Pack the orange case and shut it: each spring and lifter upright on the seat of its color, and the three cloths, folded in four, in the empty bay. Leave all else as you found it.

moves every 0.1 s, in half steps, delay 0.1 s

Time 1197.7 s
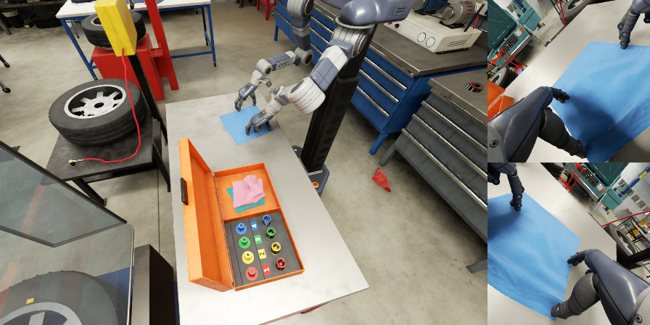C550 R504699518499600499410499456092t517494624i523599626m507603626r490541566l479539559e590653578 L520698464505600501599495513096t515510624i524396625m506396626r490459566l478461559e551603401

hold
Lm500499500
hold
Rm500499501
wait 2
Lm501499501
Ri500498501
hold
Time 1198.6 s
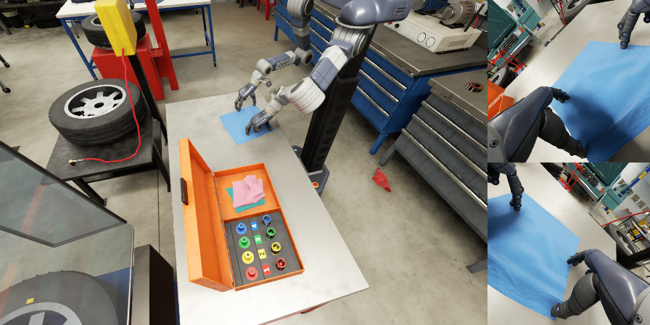C550 R504699519499600499410498456092t517494624i524599626m507603626r490541566l479539559e590653578 L520698464506600501599494513096t515510624i524396625m506396625r490459566l478461559e551603401

L502504501501500493500t500499501m500501501
Ri500499500 L500500500501500488500
Ri500500499 L500500500502500484500
Ri500502500 L500500500502500484500m500502500
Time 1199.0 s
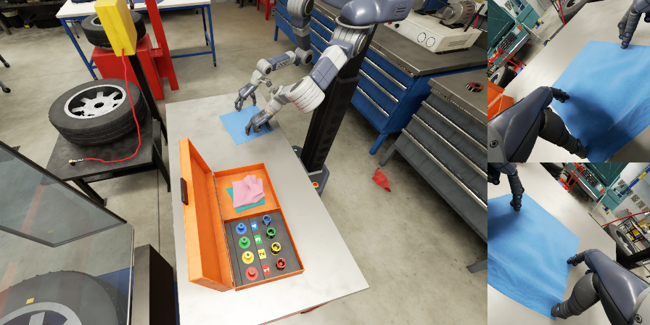C550 R504698519498600499410498456091t517494624i524598627m507603626r490541566l479539559e591653578 L520697464508600501599492513096t515510623i524396625m507395625r490459566l478461559e550602401

Ri500503499 L498502499503500487500m500503500
Ri500504499 L493506499502500491500
Ri500504499 L490506497m500503501
Ri500503499 L490506497
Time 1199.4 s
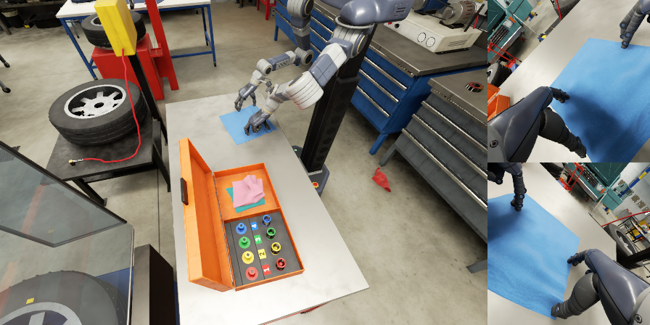C550 R504699519499600499410498456092t517494624i523600626m507603626r490541566l479539559e591653578 L519696464515599502598485513096t515509624i524396625m507397625r490459566l478461559e548598402

Ri500502499 L487506497501500496500m500498501
L485506496
L485506496m500494501
Ri500503499 L485504496m499493501
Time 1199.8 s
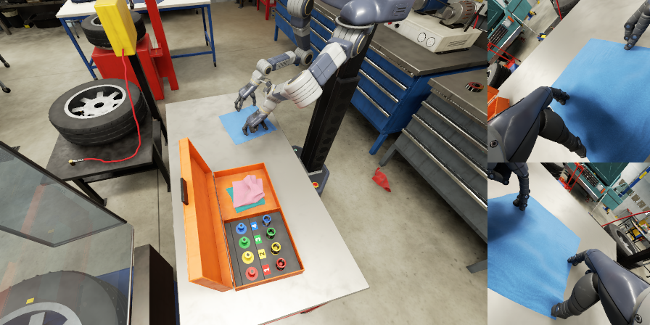C550 R504699519499600499410499456093t517494624i523602626m507603626r490541566l479539559e590653578 L516696463516599502598484512095t515509624i524396625m507402625r490459566l478461559e547597402

L485506496m499491500
Rm500501499 L487506495m499492500
Ri500503499 L489506494m500492500
L494504498m500493500
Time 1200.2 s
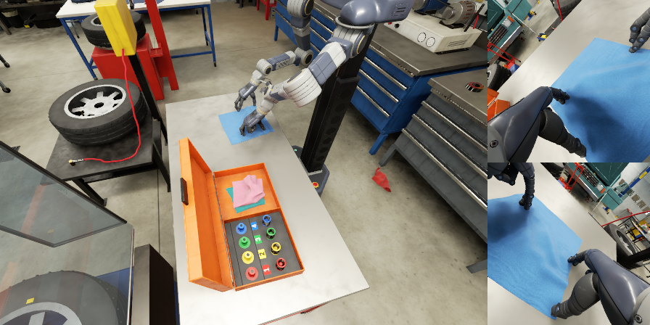C550 R504699519499600499410499456093t517494624i523602625m507603625r490541566l479539559e590653578 L512696463516599502598484512096t515509624i524396625m506398625r490459566l478461559e547596402

Ri501503499 Lt500501500
Rm500500501
hold
Lm500498500
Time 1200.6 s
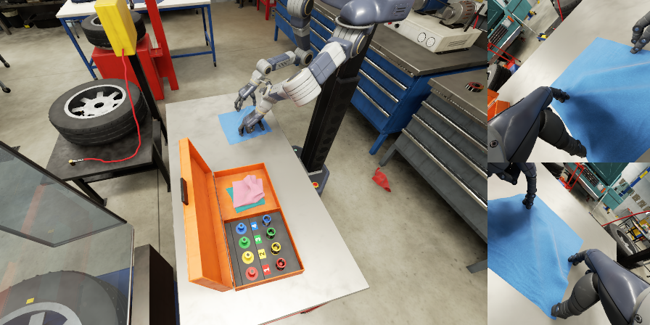C550 R504699519499600499410499456095t517495624i524605625m507604625r490541566l479539559e590653577 L511696462516599502598484512096t515510624i524396625m506394625r490459566l478461559e546596403

Ri500500499m500499500
Ri500499500
Lm499499500
Lm499500500
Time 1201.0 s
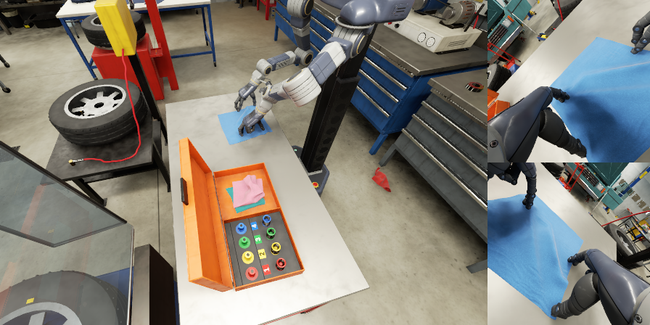C550 R504699518499600499410499456093t517494624i524602625m507603625r490541566l479539559e590653578 L511696462516599502598484512096t515509624i524396625m506394625r490459566l478461559e546596403

hold
Lm500501501
Ri500502499 Lm500501501
hold
Lm500501501
Rt499500500 Lm500502501
hold
Ri500503498
Ri500503498 Lm499503501
Ri500504498
Ri500505498
Ri500505497
Ri500506497 Lm500503500
Ri500507497
Ri501507496
Ri501507497 Lm500502501
Ri501501500
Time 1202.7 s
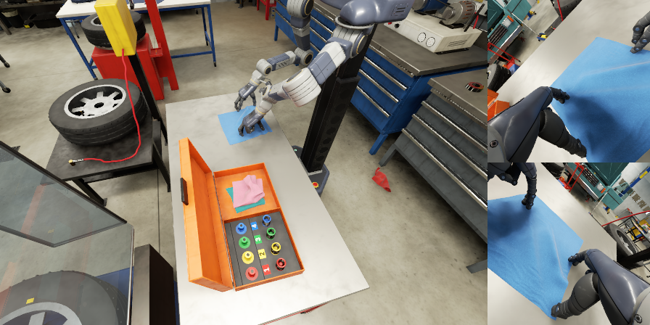C550 R504699518499600499410499456095t517494624i524606624m507603625r490541566l479539559e590653578 L511696462516599502598484512096t515509624i524396625m506397625r490459566l478461559e546596403

Ri500498501
Ri500497501
hold
Rm499500501 Lm500501501
Rt499504502i500495501m499496501 Lt500498501i500502501m500503501
R503500502t498504502i500494501m499495501 L504500501500500500500
R503492502t498505502m500497500 L504492501499500504500t500497500i500505500m500503500e515512491
